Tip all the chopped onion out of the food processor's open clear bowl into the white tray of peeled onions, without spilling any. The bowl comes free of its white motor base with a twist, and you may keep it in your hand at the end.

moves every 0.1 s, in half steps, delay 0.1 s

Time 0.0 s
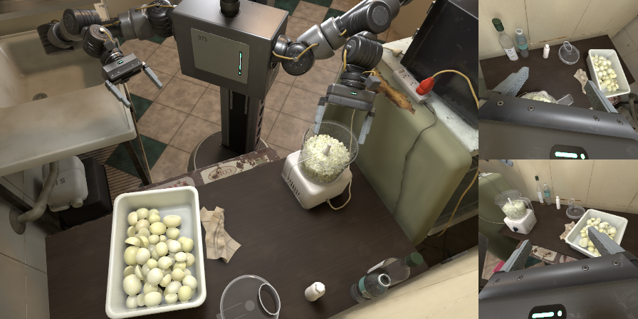C557 R435671412567539437435489425110e343675484 L569660368480567428402492519110e623604465

hold
R500498500 L500498500
R500490500e500492500 L500490500e500492500
R500482500e500482500 L500482500e500482500
R500472500e500472500 L500474500e500472500
R500466500e500466500 L500466500e500464500
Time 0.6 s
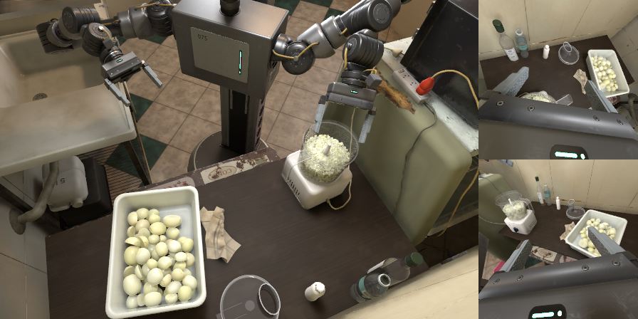C557 R434668412567539437435489424110e343672483 L569657368480567428402492519110e623600465

R500458500e500458500 L500456500e499460502
R500450500e501454498 L500450500e499458504
R499452502e501456498 L499452502e499458504
R500454500e501456498 L499454502e499458502
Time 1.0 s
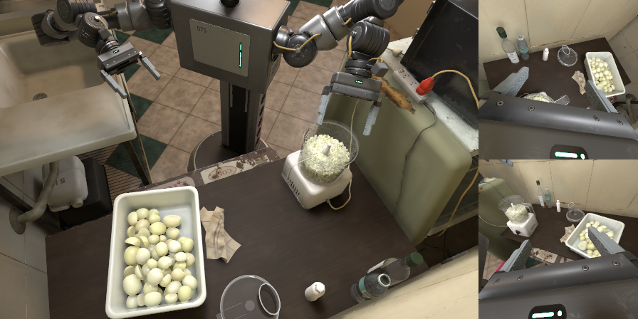C557 R434658412567539437435489424110e343662483 L569648368480567428402492519110e623592466

R500460500e500458500 L500460500e500458500
R500460500e500458500 L501460498e500458500
R500458500e500458500 L500458500e500458500
R500458500e500458500 L499460502e503460499
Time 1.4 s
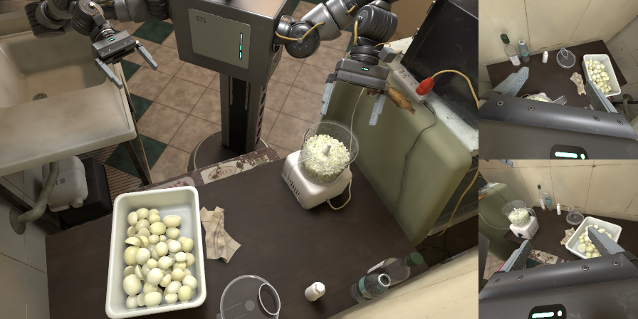C557 R434649412567539437435489424110e343653483 L569639368480567428402492519110e623583466

R500458500e500458500 L499460502e500458500
R500460500e500460500 L500460500e500458500
R500458500e500458500 L501456498e500458500
R500460500e500460500 L500458500e500460500
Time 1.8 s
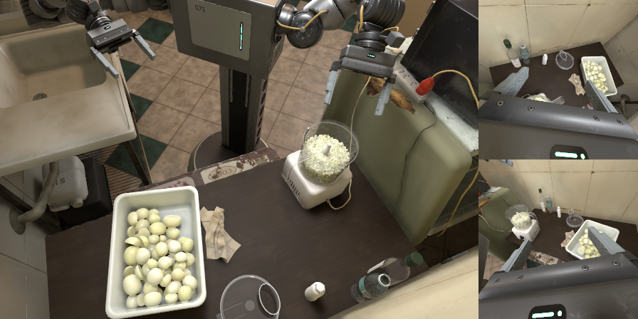C557 R434640412567539437435489424110e343645483 L569630368480567428402492519110e623574466

R500460500e500460500 L500460500e500460500
R500460500e500460500 L500462500e500460500
R500460500e500460500 L500462500e501460498
R500458500e500458500 L500458500e500460500
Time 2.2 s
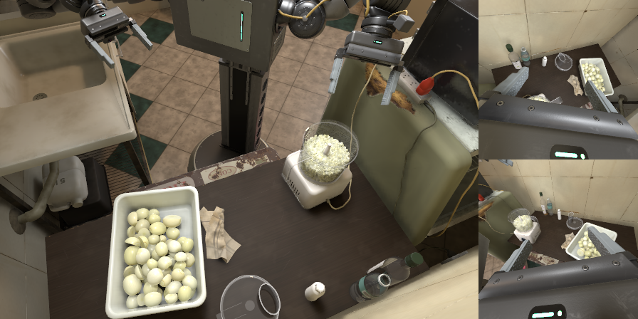C557 R434633412567539437435489424110e343638483 L569622368480567428402492519110e623567466

R500458500e500460500 L500458500e500460500
R499462502e500462500 L500462500e500460500
R499460502e500460500 L500460500e500460500
R500462500e500462500 L500462500e502460501
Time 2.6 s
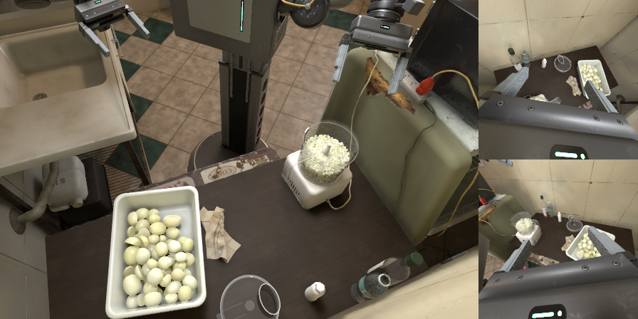C557 R434623412567539437435489424110e343627483 L569613368480567428402492519110e623557466

R500458500e500458500 L500458500e502458501
R502460501e500458500 L500460500e502458501
R500458500e500458500 L500458500e500458500
R500460500e500460500 L499460502e500460500
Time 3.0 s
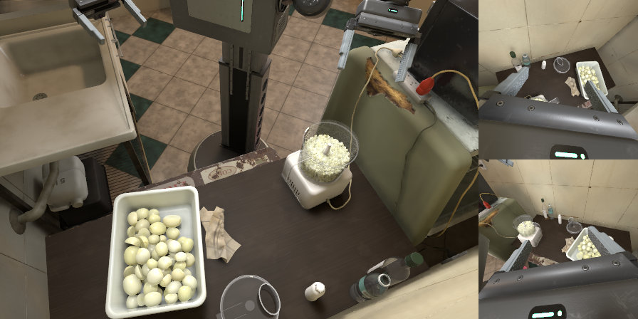C557 R435615412567539437435489424110e343619483 L569604368480567428402492519110e623548466

R500460500e500460500 L499458502e500460500
R500458500e500458500 L500458500e500458500
R500460500e500460500 L500460500e501458498
R500466500e499464502 L500466500e503460497
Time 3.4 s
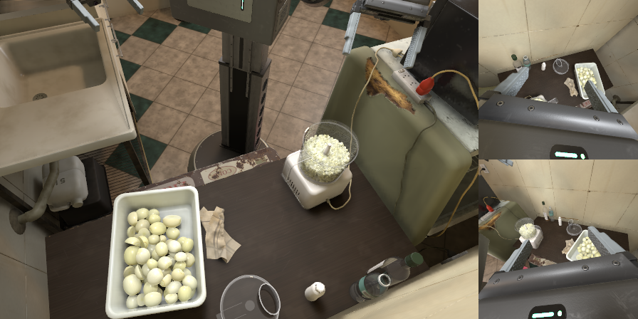C557 R434606412567539437435489424110e343610483 L569595368480567428402492519110e623539465

R500474500e499472504 L500476500e504466495
R500484500e499482502 L500484500e503480497
L500492500e500492500
hold
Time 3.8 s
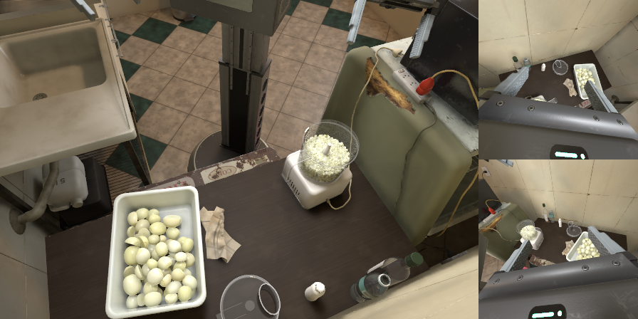C557 R435601412567539437435489424110e343606484 L569591368480567428402492519110e623534465

hold
L504522489502502505500e532534469
L508548477507504511500e557564441
L513578462513506517500
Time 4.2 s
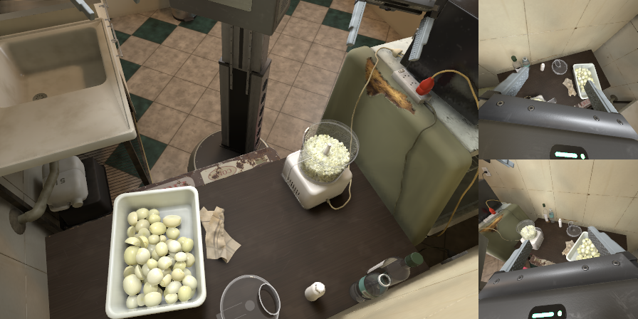C557 R434601413567539437435489425110e343606484 L569594367478567429403489520110e626537463

L516598455515506522500
L511608457515504522500
L504608465516504520500
L499606472517502519500
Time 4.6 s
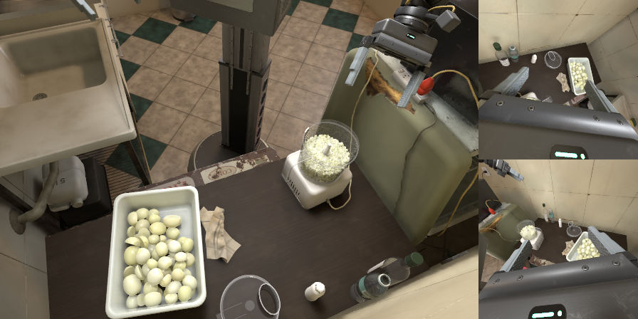C557 R435601412567539437435489424110e343606484 L572618357463570440407470522110e641562444

L495606477517502519500
L491612484517500517500
L489614488519496513500
L487614495518492510500
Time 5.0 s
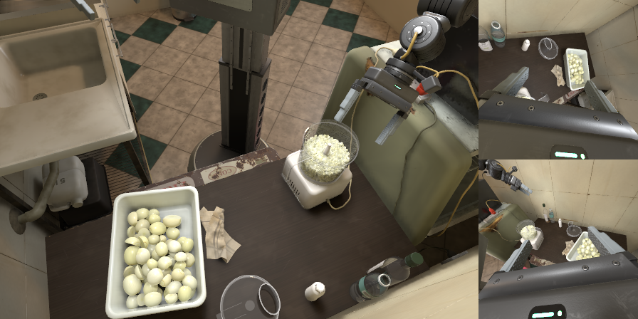C557 R434601412567539437435489425110e343606484 L570641353454573449412456517110e643576433

L481612506519492507500
L473610518521488501500
L467604527520484497500
L464596536518480490500
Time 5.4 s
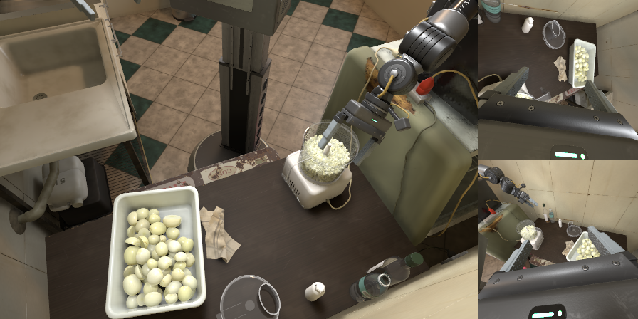C557 R435601412567539437435489425110e343606484 L565665356456578456412452503110e642588422

L467584541519478483500
L471564541517480483500
L477546534514482484500
L484532528510484484500
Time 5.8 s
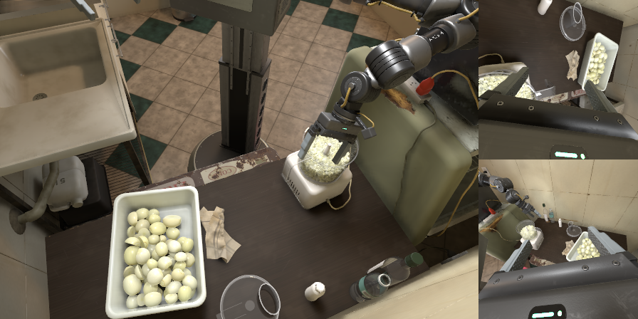C557 R435601412567539437435489425110e343606484 L558680364471588461408463484110e636606409

L488522523508486484500
L490518522507488486500e451548445
L490514518507490487500e453526446
L488512515506492489500e451498445
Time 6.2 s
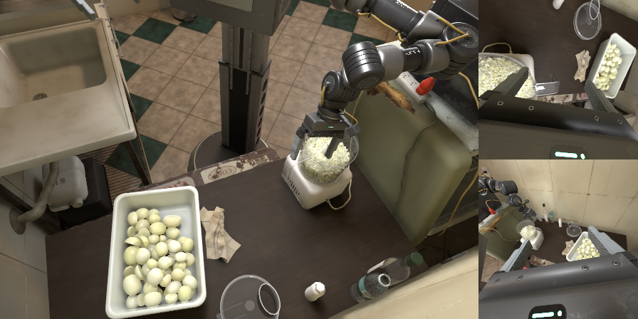C557 R434601412567539437435489425110e343606484 L556684369483592464407473474110e627616398

L491510514506492489500e453470441
L492508516507492487500e448452435
L494506517505490487500e437440431
L496506518505488485500e425440429
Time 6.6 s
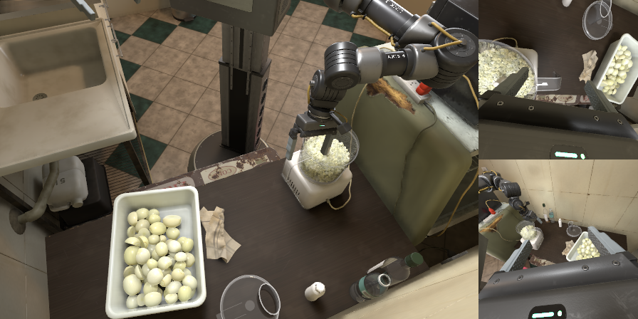C557 R435601412567539437435489425110e343606484 L554686372493594466407481468110e616608385

L498508518508488484500e414448436
L497508520508488484500e408452442
Re501498498 L497506520506488483500e405458445
L497504516505490485500e415472458
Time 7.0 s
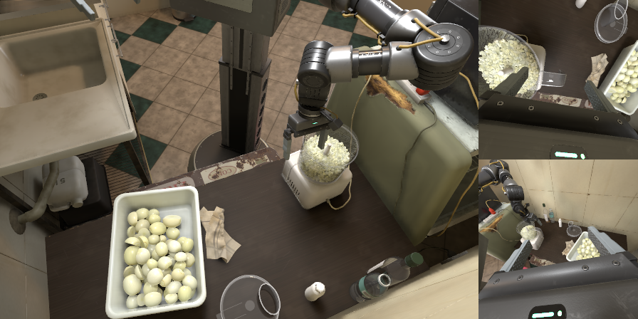C557 R434601412567539437435489425110e343606483 L553687376506595470409493459110e597598372

L497504514507492487500e434482471
L499500508e463488485
L501500504
hold
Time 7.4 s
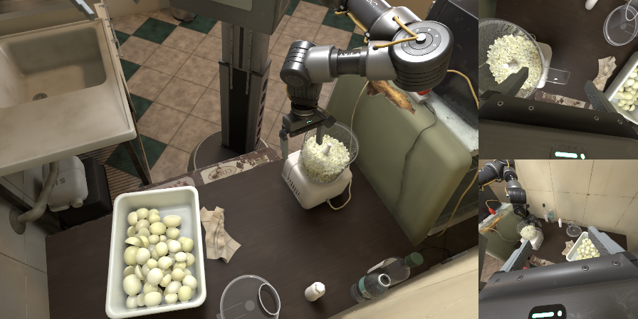C557 R434601412567539437435489424110e343606484 L552688378513596473410500455110e589595368

L502500501500500500500
L500500500
hold
hold
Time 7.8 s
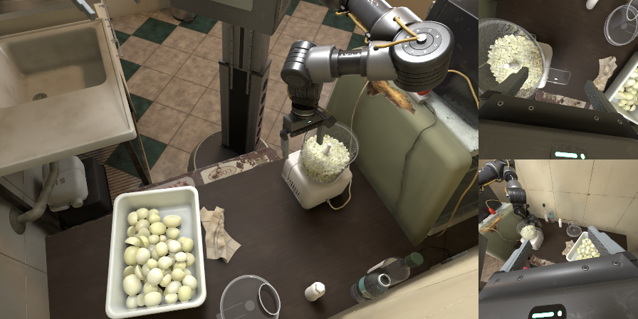C557 R434601412567539437435489425110e343606484 L553688378513596473410500455110e589595368

hold
L500512500498500499500e485500495
L500528500496500499500e470502489
L500542500495500496500e457516485
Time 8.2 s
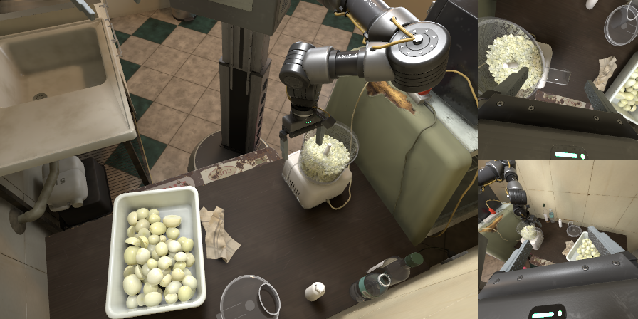C557 R435601412567539437435489424110e343606483 L553691378513595472410500455110e585595367

L501550498495500496500e457524485
L500556500496500499500e473534493
L500556500498500499500
L503550499
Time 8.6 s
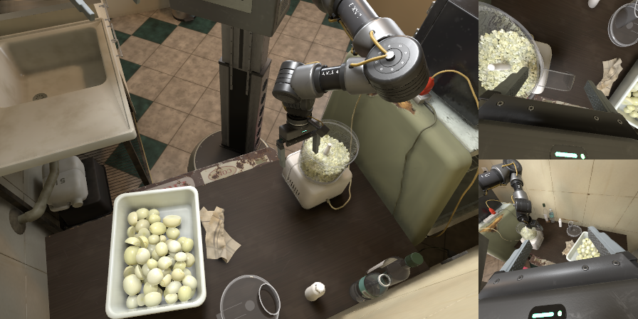C557 R434601412567539437435489425110e343606483 L552702377515594469410500455110e579602365

L504546501
L500530500
L499522502e511528506
hold
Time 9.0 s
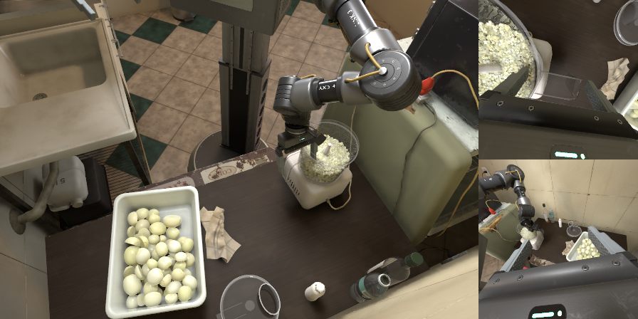C557 R435601412567539437435489424110e343606483 L553710378515594470410500455110e580609366

L500502500
hold
hold
L500500500500500500460
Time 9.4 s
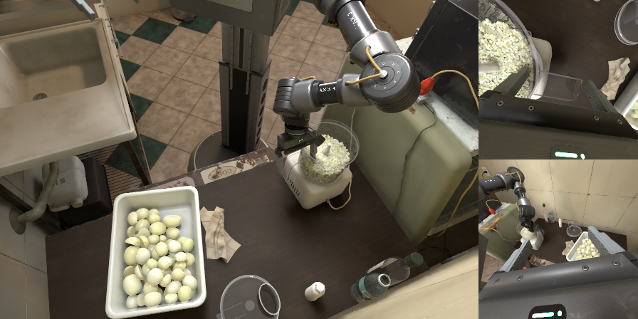C557 R435601412567539437435489424110e343606483 L553710378515594469410500456110e581610366

L500500500500500500460
L500500500500500500460
L500500500500500500460
L500500500500500500460
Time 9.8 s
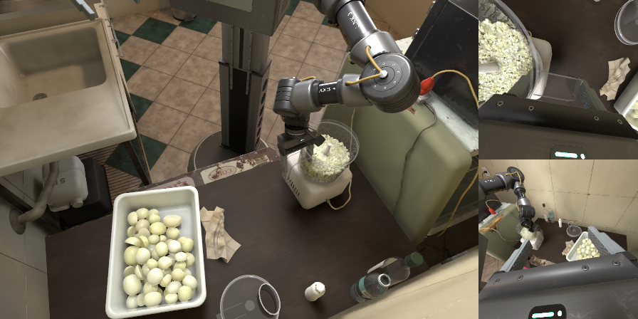C557 R434601412567539437435489424110e343606483 L553710378515594470410500456080e581610366

L500500500500500500490
L500500500500500500490
L500500500500500500490
hold
hold
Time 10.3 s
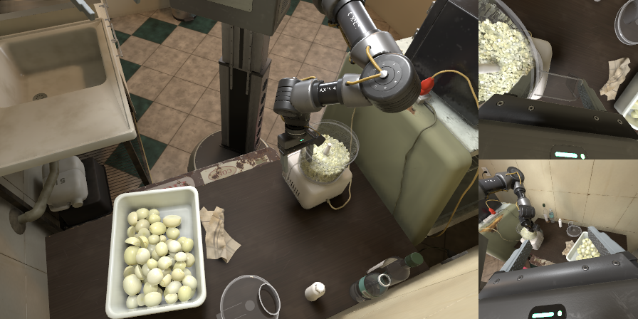C557 R434601412567539437435489424110e343606483 L553710378515594470410500456080e581610366

hold
hold
hold
hold
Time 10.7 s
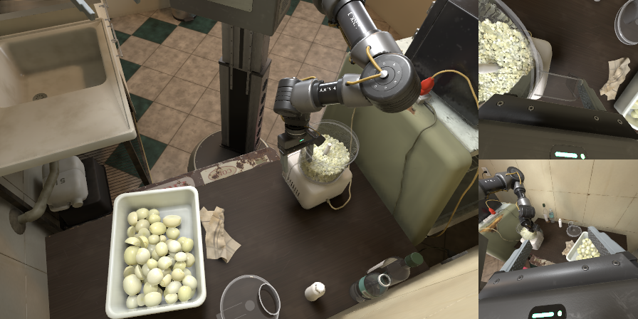C557 R434601412567539437435489425110e343606483 L553710378515594470410500456080e581610366

L503500492500492500500
L510500484500482500500
L517500474500470500500
L523498470500464500500
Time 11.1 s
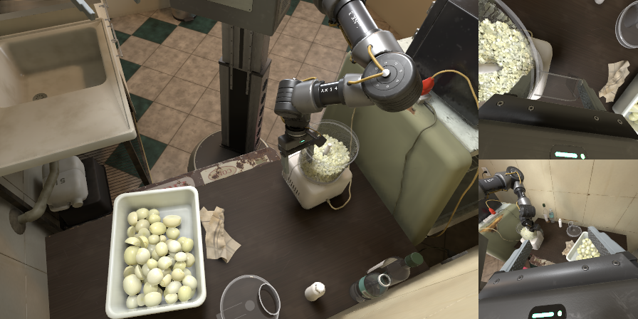C557 R434601412567539437435489424110e343606483 L554710376517594470413500451080e582610367

L528498468498458499500
L530498468498460499500
L531498471499460497500
L533498473497460497500
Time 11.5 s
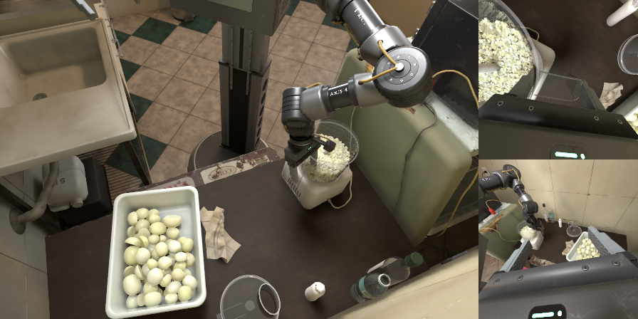C557 R435601412567539437435489424110e343606483 L559710369524595478432500427080e589607369

L533494478499462496500
L529490483502466494500
L518480491505480493500
L506470500506494494500e493476495
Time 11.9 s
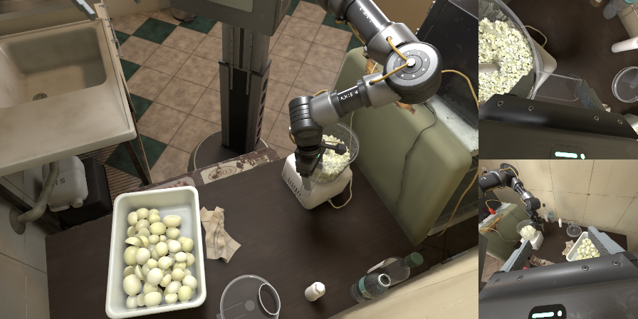C557 R435601412567539437435489424110e343606483 L566709365530594485453500412080e592605370

L501458504506500494500e491470495
Re500500500 L499442504e497460497
L499432504e494444498
L501424503e497434501
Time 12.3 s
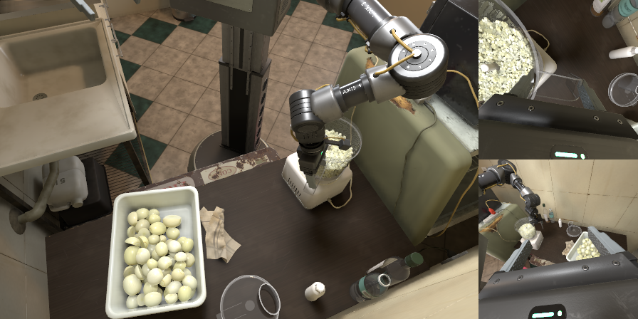C557 R434601412567539437435489424110e343606483 L566700365531594486454502411080e592597370

L501422503e501430504
L501422504e495428507
L499430504e497436508
L499440504e497450508
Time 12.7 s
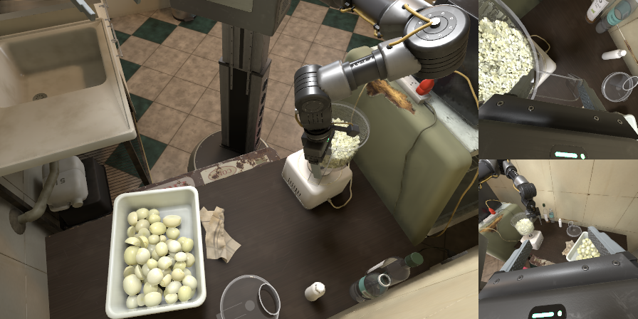C557 R435601412567539437435489424110e343606483 L566684365531594486454502411080e593583372

L499454502e495462507
L499466502e494468504
L499480502e493480502
Le490488499
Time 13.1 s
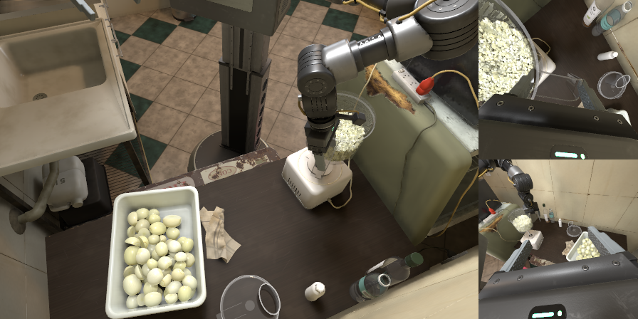C557 R435601412567539437435489424110e343606483 L566676365531594485454502411080e593577373

hold
L499494504508500496500
hold
L499494504508500494500
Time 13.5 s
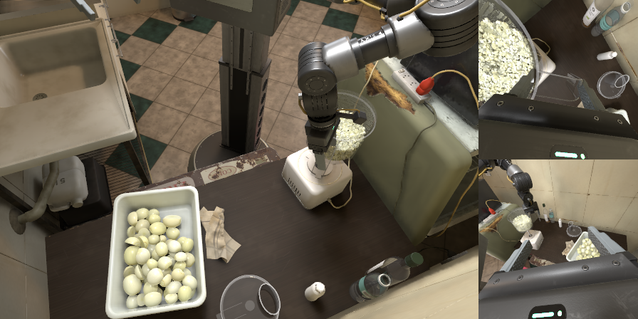C557 R435601412567539437435489424110e343606483 L566676365531594486454503411080e593577373

hold
hold
hold
hold
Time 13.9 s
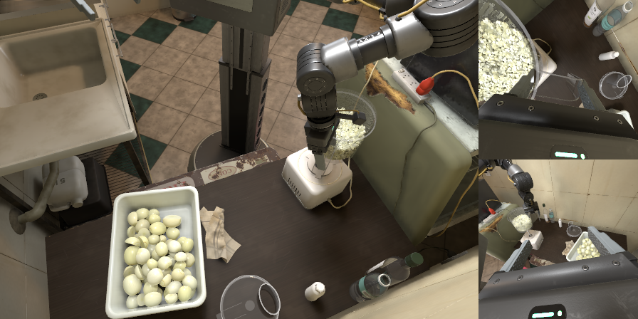C557 R435601412567539437435489424110e343606483 L566676365532594487454504411080e592577373

hold
L502494507508500496500
hold
hold
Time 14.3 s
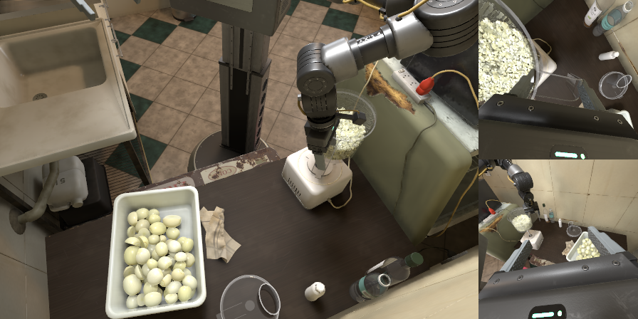C557 R435601412567539437435489424110e343606483 L566676366532594488454505411080e593577373

hold
hold
hold
hold
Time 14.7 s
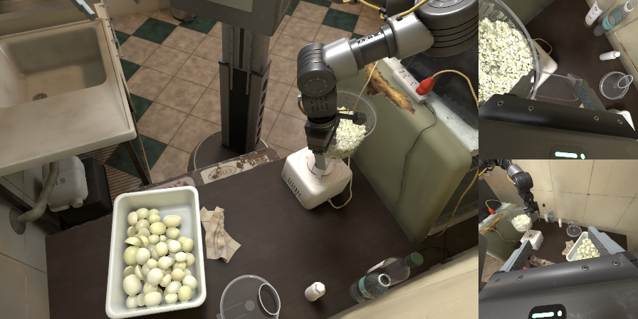C557 R435601412567539437435489424110e343606483 L566676365532594488454505411080e593577373

L474496495506506496500
L445494487506510496500
L414494480505514498500
L394494476505518498500e402492472
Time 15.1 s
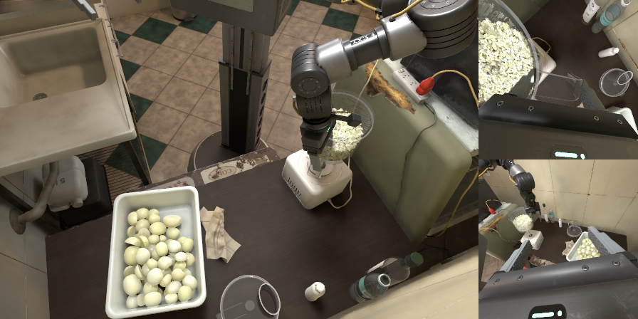C557 R435601412567539437435489425110e343606483 L559676363532594487450505414080e582576369

L384494474503520497500e392494475
L386494475503520497500e390492483
L388494476505520498500e393494490
L390494476505520498500e398496496
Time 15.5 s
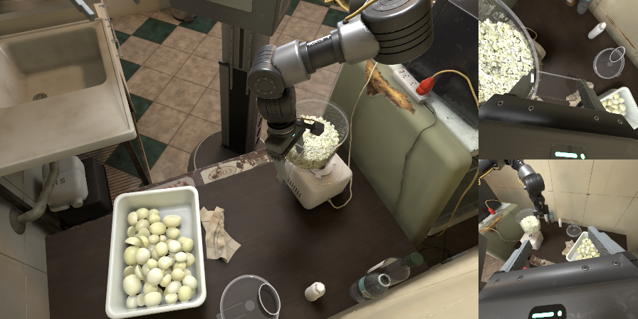C557 R434601412567539437435489425110e343606483 L535676357530594482438505422080e560576365

L390494476503520497500e403500500
L387496477503520497500e393492509
L387496477503520497500e390482519
L386492475503520497500e395488522
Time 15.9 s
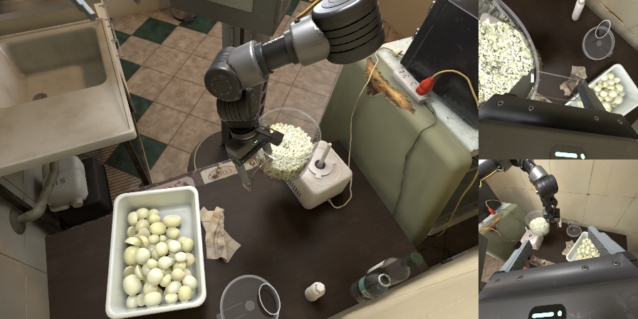C557 R435601412567539437435489425110e343606483 L514676352527594479428505431080e544576365

L388488476501520496500e405500524
L387488477501520498500e410504528
L390486476499520502500
L388480474499520504500
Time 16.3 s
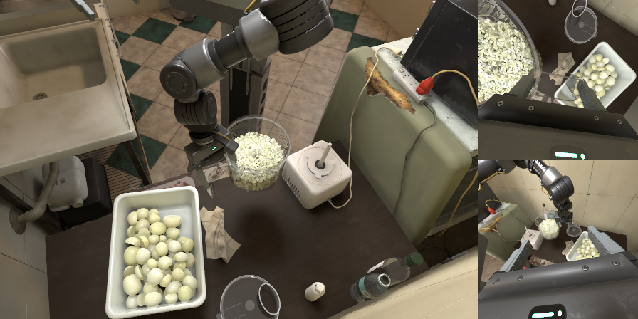C557 R434601412567539437435489425110e343606483 L487675345521594475418503444080e520576371

L390476474498520506500
L390470476497520508500
L390466476498520512500
L390462474497518514500
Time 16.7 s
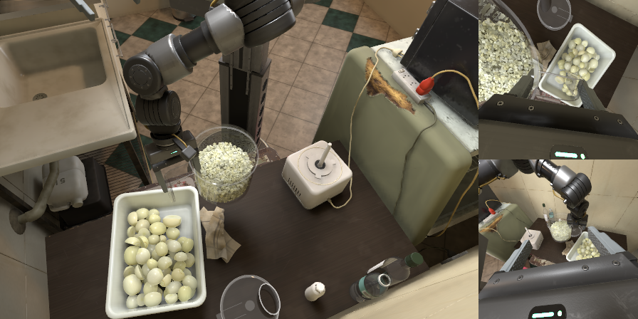C557 R434601412567539437435489425110e343606483 L463671339509595470410495457080e508578377

L393458473496518518500
L393452473497518522500
L399448473497518527500
L407446474496518530500
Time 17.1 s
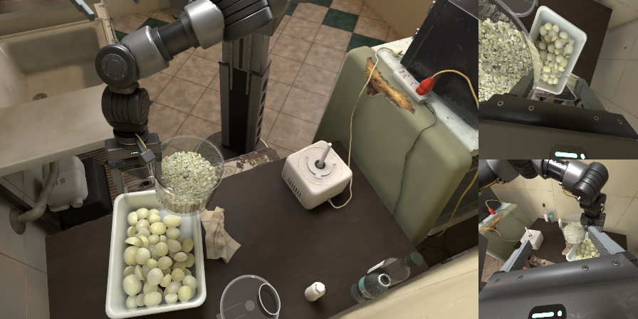C557 R434601412567539437435489425110e343606483 L439664333488594467407477470080e501579381

L420448474497516533500
L433448474500514532500
L447452475500510532500
L456452474499508534500
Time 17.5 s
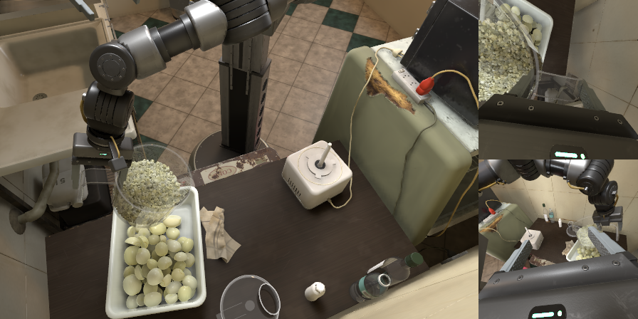C557 R434601412567539437435489424110e343606483 L421654328460586469414453481080e504581378

L469460479500508530500
L483468483502506524500
L492474487502504518500
L497480490502502513500
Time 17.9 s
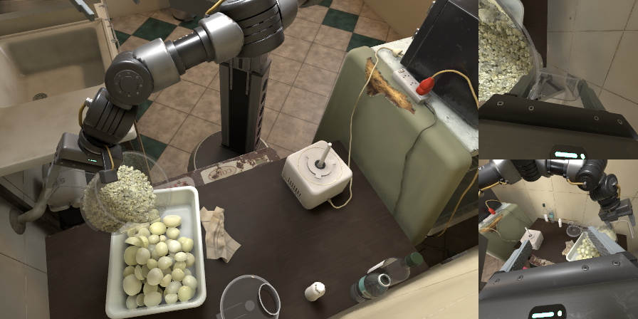C557 R434601412567539437435489424110e343606483 L414648323440575471426435485080e511584374

hold
L503492503500500500500
L503490503
L503492503498500499500
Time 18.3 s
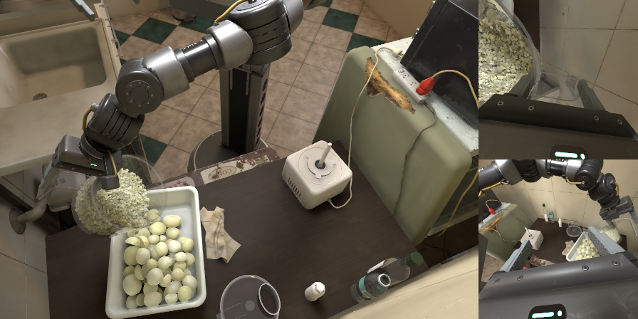C557 R434601412567539437435489424110e343606483 L414647322436572472429431486080e512585373

hold
hold
hold
hold
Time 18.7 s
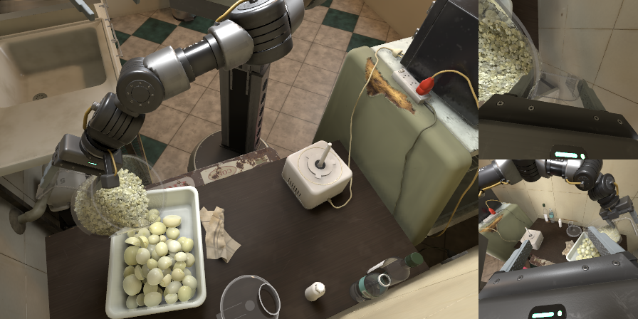C557 R434601412567539437435489424110e343606483 L414647322436571471429431486080e513585372

R501502504 L503496503499500497500
R501510504e498510499 L503506503e504504501
R501524503e498522499 L503520503e504518501
R502536501e500534500 L504534501e504530501
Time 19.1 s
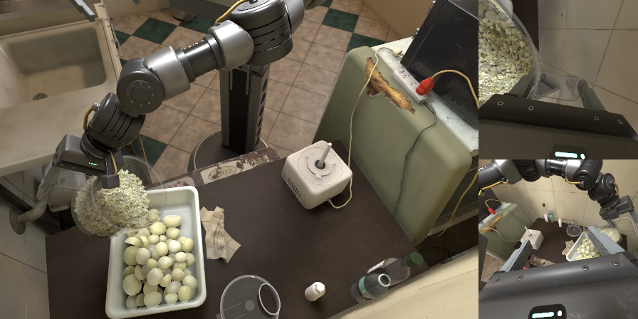C557 R434603412567539437435489425110e343609484 L414649322436571470429431487080e513587372

R502542501e499538502 L502538501e502532501
R501534503e499532502 L501530503e502526501
R501524504e499524502 L503518503501500498500e503518503
R502526505e499528497 L502520505e503522503
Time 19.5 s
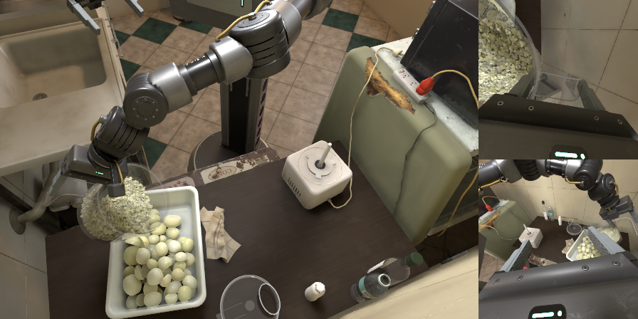C557 R434610411567539437435489424110e343614484 L414656322436571471429431487080e513593372

R502534505e501538498 L504530506e501532503
R501536503e500538500 L501532503e501532503
R502532501e500532500 L502528501e501528503
R502532501e500532500 L501528503e501528503
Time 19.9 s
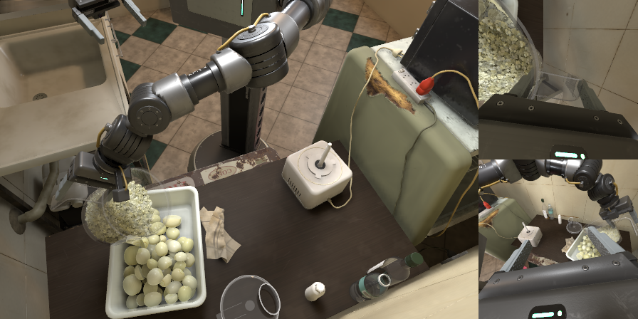C557 R434618412567539437435489424110e343623484 L414664322436571471429430487080e513602372

R501530503e500532500 L503524503e503526503
R502534505e500534500 L503528503e501530503
R502530505e500532500 L503526503e501528503
R501530503e500532500 L503526503e501526503
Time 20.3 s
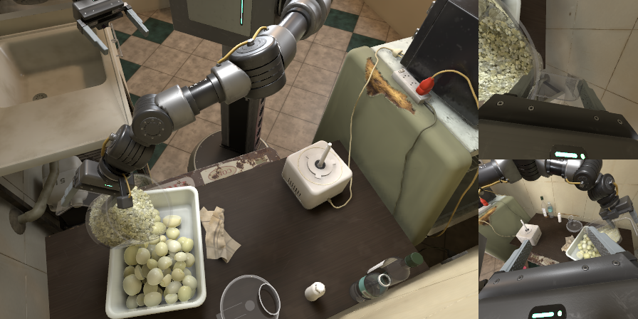C557 R434625412567539437435489424110e343630484 L414671322436571471429430487080e513609372

R500532500e500534500 L503528503e503528503
R501538503e500538500 L503534503e501534503
R501540503e500540500 L501534503e501536503
R501536503e500538500 L501532503e501532503
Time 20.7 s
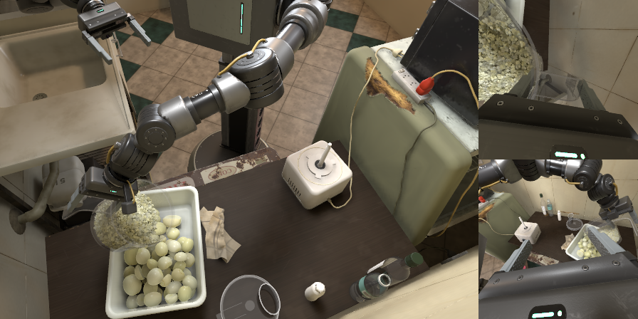C557 R434633412567539437435489424110e343638484 L414679322436571471429430487080e513617372

R501530503e501532498 L503526503e501526503
R503520503e499526496 L503516503e503520503
R503508503 Le501510503
hold
